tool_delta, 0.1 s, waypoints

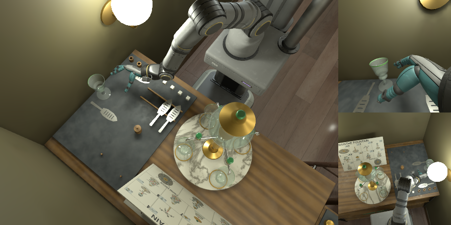R -212 924 478, -71 54 -45, -60 -13 79, 81, tips 13 -11 103, 19 86 105, 5 89 105. Base. Camera 1044, 0 94 34, 100 0 0

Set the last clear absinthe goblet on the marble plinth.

R521502511467496527499t500500500i500503499m500501499 B500499500
